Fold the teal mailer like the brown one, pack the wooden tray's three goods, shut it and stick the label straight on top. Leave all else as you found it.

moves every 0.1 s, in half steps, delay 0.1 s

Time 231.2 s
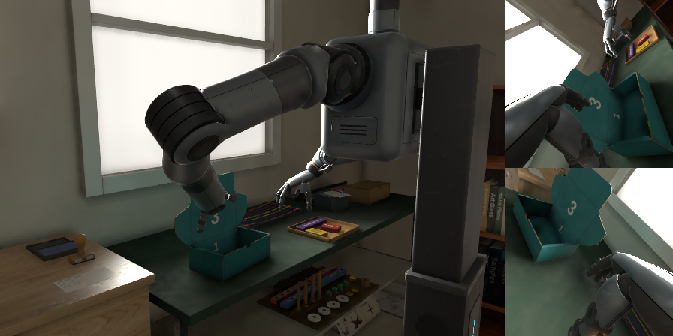C510 R543594591496600499401496513085t516496624i528597625m506598624r487540567e650525564 L473578512480590539482536408096t517513622i529396624m506393625r487459567e479510391

R530502517501526498500 L494496485527478501500
R531502515501526498500 L495496483527476501500
R535504518500530497500 L497496482533472501500
R539504522500534497500 L496496479537466502500
R542504524501536498500 L495496475540464502500
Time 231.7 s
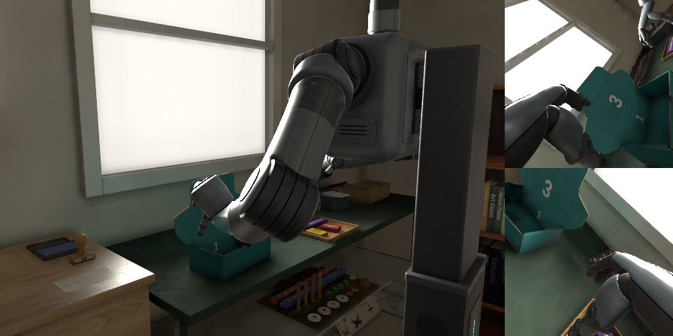C510 R552595596498600499408498539085t516496624i528597625m506598624r487540567e656529555 L471576508468576556501560420096t517513622i529396624m506393625r487459567e512536381

R544504522501536498500 L496496476544462503500e707568581
R542504524500536497500 L498496477549458503500e692542607
R538504523500534497500 L495496481549458503500e657520617
R532504518501530496500 L493496484544460503500e615506612
R520502511500518497500 L496496489534470502500e570500582
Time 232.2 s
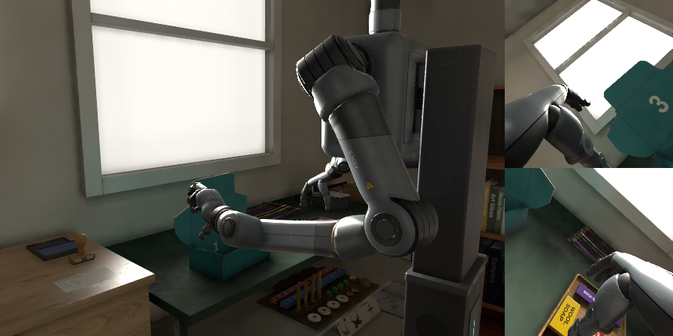C510 R565596603500600500427500569085t516496624i528597625m506598624r487540567e658536541 L467573502440545566524589461096t517513622i529396624m506393625r487459567e568551408

R507500503 L498498493523480500500e535498546
R500500500501502498500 L497498497513490500500
R498500499
hold
L502500501500500500500
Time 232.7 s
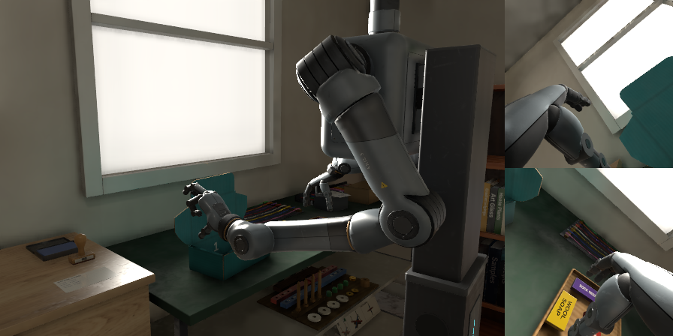C510 R565596604500600501430500571085t516496624i528597625m506598624r487540567e658537540 L467572500434538565527593474096t517513622i529396624m506393625r487459567e572551415

hold
R498520499
R495550496499498502500
R494574498499496502500
R494584498
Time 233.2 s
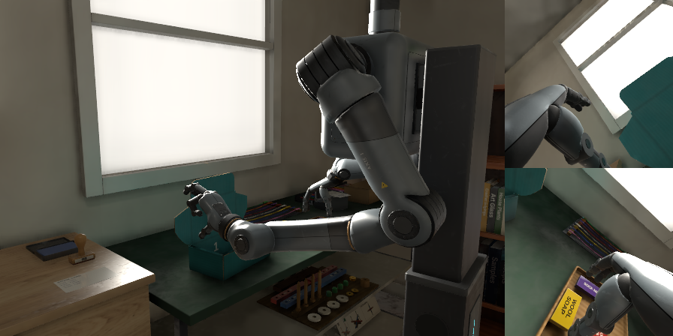C510 R565605603500600500429500570085t516496624i528597625m506598624r487540567e655540539 L467572500434538565527593474096t517513622i529396624m506393625r487459567e572551415

R497580497
R498564499
R500546500
R498530499
R498518499
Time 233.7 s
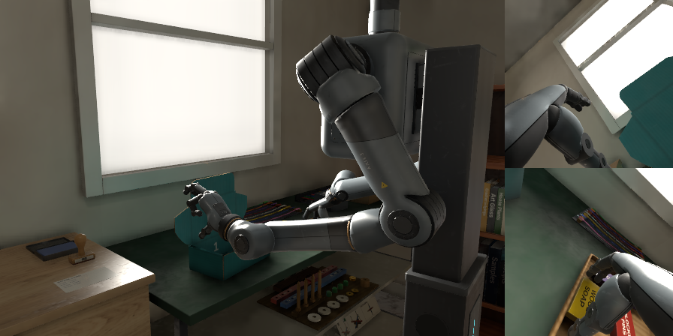C510 R564621603500600500429500570085t516496624i528597625m506598624r487540567e650545537 L467572501434538565527593474096t517513622i529396624m506393625r487459567e572551415

hold
hold
Rm500499500
hold
hold
R502500501
Rm500500501
R502500501
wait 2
R499502502t500503500i500497500m500498500
R497502503t500505500i500496500m500496500
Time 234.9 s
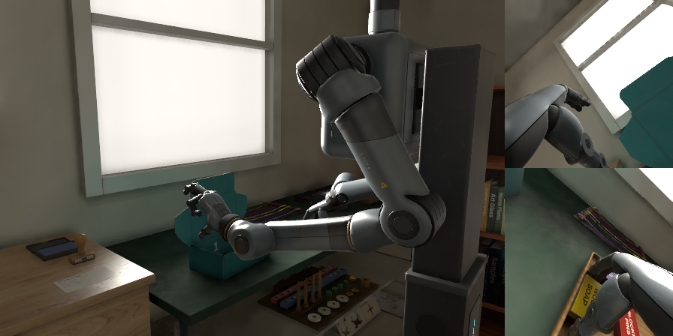C510 R564622603500600500429500570085t516496624i528597625m506597625r487540567e649546536 L467572501434538565527593474096t517513622i529396624m506393625r487459567e572551415

Ri500496500
Rt500504500i500496500m500496500
Rt500504500i500496500m500496500
Rt500504500i500496500m500496500
Rt500504500i500496500m500495500
Rt500499500i500501500m500495500
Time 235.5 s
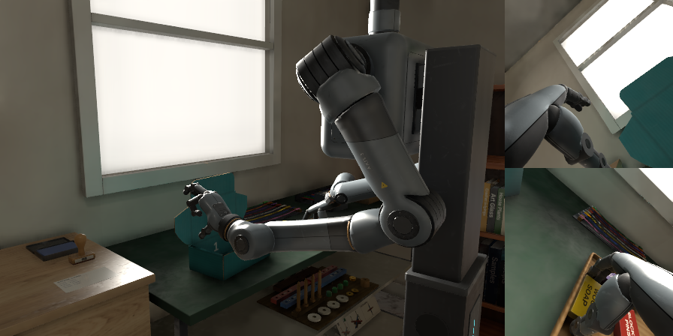C510 R564622604500600500429500570071t517503624i528590625m506593625r487540567e649546536 L467572501434538565527593474096t517513622i529396624m506393625r487459567e572551415

Ri500501500m500495500
Rm500495500
Rm500495500
Rt500501500m500499500
Rt500507500i500497500m500498500r500500499
Rt501512500i500495500m500496499r500500497
Rt501512500i500495500m500495499
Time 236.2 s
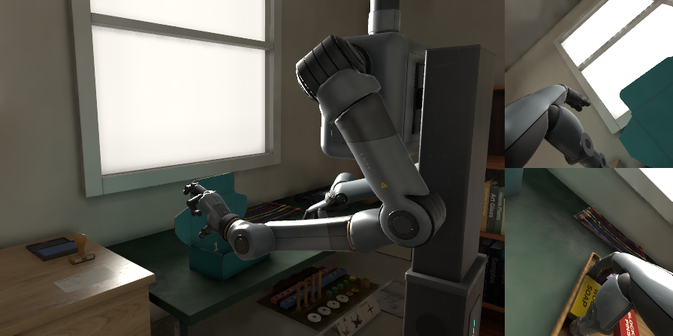C510 R564622603500600500429500570070t517503624i528590625m506589625r487540567e649546536 L467572501434538565527593474096t517513622i529396624m506393625r487459567e572551415

Rt500512500i500494500m500492499r500500497
Rt500512500i500493500r500500497
Rr500500497
Rr500500497
hold
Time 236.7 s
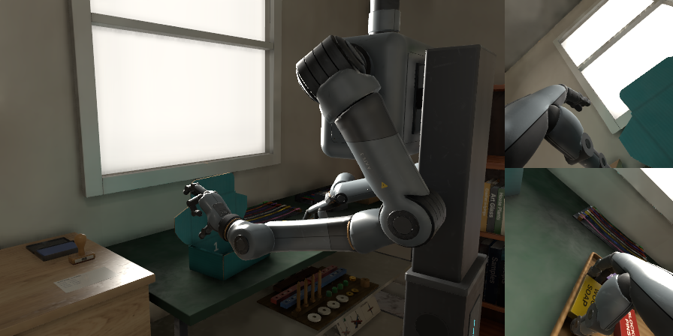C510 R564622603500600500429500570067t517504624i527588625m506588624r487540561e649546537 L467572501434538565527593474096t517513622i529396624m506393625r487459567e572551415

R500496500r500501497
R500472500
R497446497500498500500
R480428484500488500500t501513500m500493500r500501498
R460424467500476500500
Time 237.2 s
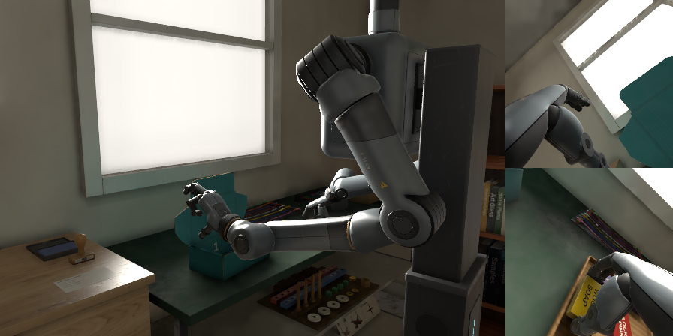C510 R563615603500600500428500569067t516504624i527588625m506588624r487541558e653543539 L467572501434538565527593474096t517513622i529396624m506393625r487459567e572551415

R439428451500462500500
R424440441500452500500
R421458439500448500500
R421474441500444500500
R423484443500438500500
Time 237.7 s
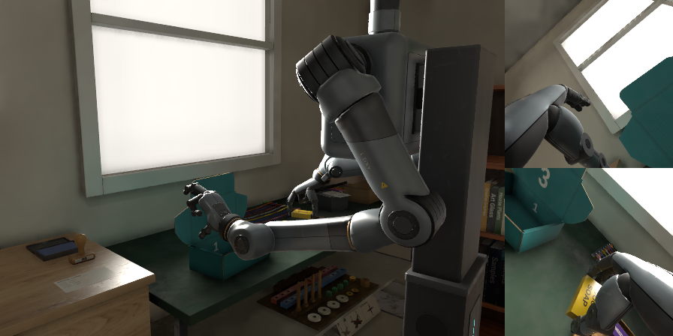C510 R547600590500600500408500540067t516504624i527588625m506588625r487542556e652536551 L467572501434537565527593474096t517513622i529396624m506393625r487459567e572551415

R422488444499430502500
R420488446499424502500
R419490444500422500500
R417490443498424499500
R415490439498424499500 L498500499
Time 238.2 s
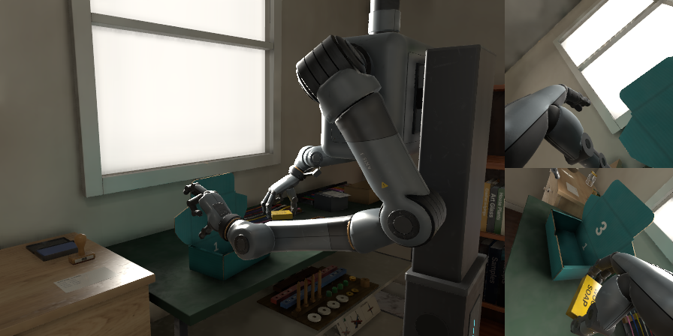C510 R527596574500600501403500475067t516504624i527588625m506588625r487542556e635530572 L467572501434538565527593474096t517513622i529396624m506393625r487459567e572551415

R415492439499432502500
R417494438499440502500
R418494436500454500500
R419496434500468500500
R422506431500482500500
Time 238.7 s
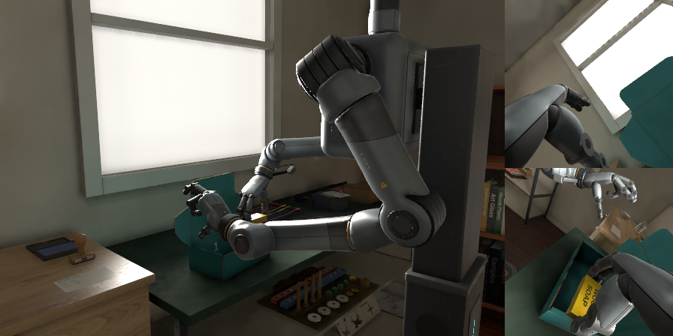C510 R504595558500600500434500425067t516504624i527588625m506588625r487542556e604532579 L467572501434538565527593474096t517513622i529396624m506393625r487459567e572551415

R423516427
R434536436
R453556454
R470580473
R485594490
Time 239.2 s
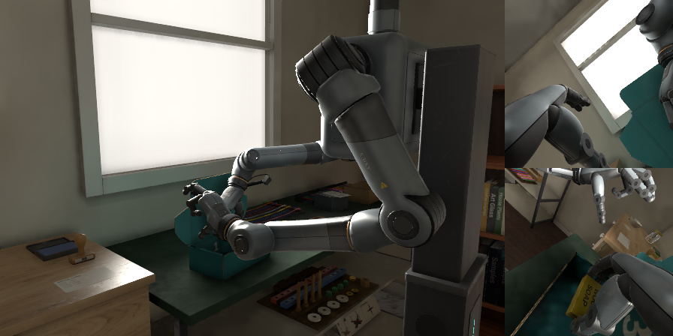C510 R486603540501600500441500420067t516504624i527588625m506588625r487542556e583537570 L467572500434538565527593474096t517513622i529396624m506393625r487459567e572551415

R496582499
R502560501
R503536503
R502524501
hold
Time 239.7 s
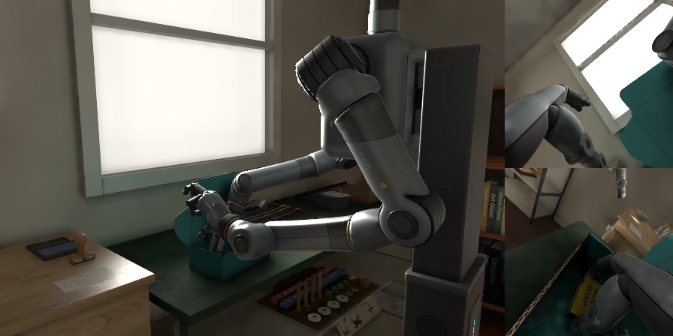C510 R484621539501600499440500420067t516504624i527588625m506588625r487542556e578542563 L467572501434538565527593474096t517513622i529396624m506393625r487459567e572551415

R500502500
hold
hold
R500500500t501506500i500497500m500496500
Rt501500500i500499500m500499500
Rt500499500i500501500m500501500
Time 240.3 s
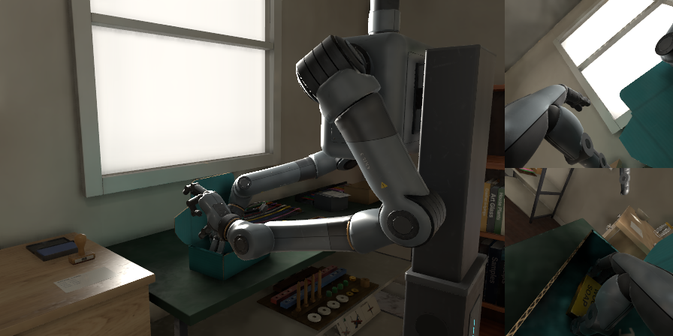C510 R484623539500600500440500420068t517504623i527588625m506588625r487542556e578542562 L467572501434538565527593474096t517513622i529396624m506393625r487459567e572551415

Rt500499500i500502500m500502500
Rt499499500i500503500m500503500
Rt500498500i500503500m500503500
Rt500495500i501506500m500506500r500499504
Rr500498506
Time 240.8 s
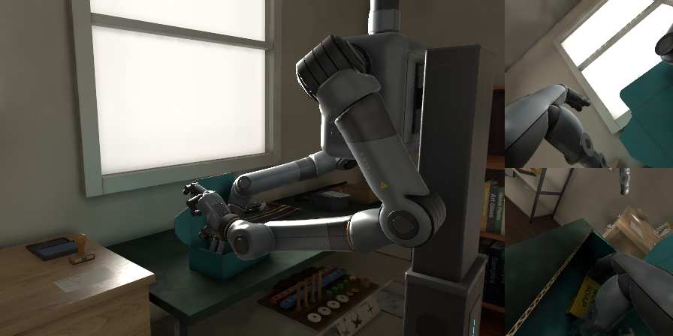C510 R484623539500600499440500420075t516501623i528592625m506592625r487542557e577542562 L467572500434538565527593474096t517513622i529396624m506393625r487459567e572551415

Rr500499508
hold
Rr500500504
hold
hold
R500472500t500506500i499494500m500495500r500500501
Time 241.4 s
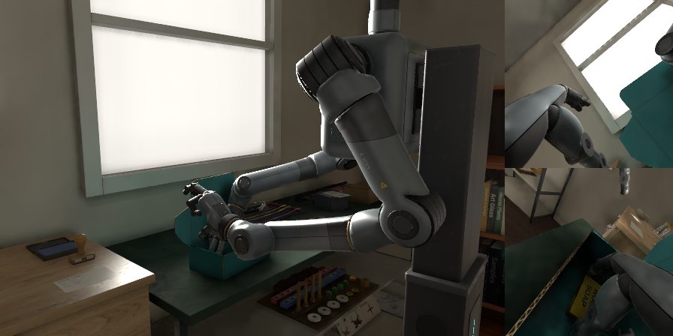C510 R484623539500600500440500420083t517497623i528596625m506596625r487540566e577542562 L467572500434538565527593474096t517513622i529396624m506393625r487459567e572551415

R500440500
R502414501t500506500m500495500
R509402502t500504500i500496500m500495500
R524406512t500508501i500496501r500500499
R542420524t500502500i500498500m500498500r500499500
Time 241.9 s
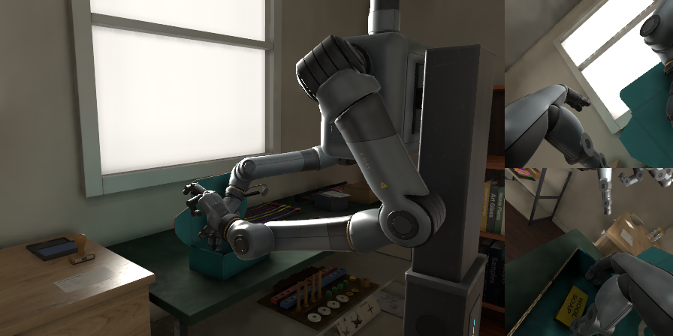C510 R484606539500600500440500420070t517504623i528590625m506590625r487540567e582539568 L467572500434537565527593474096t517513622i529396624m506393625r487459567e572551415

R563446543t500506500i500497500m500498500r500500499
R576470562t500498500i500500499m500499500r500500501
R581488571500500500500t500498500i500501500m500500499
R583498575500500503500m500501500
R580506573507498508500
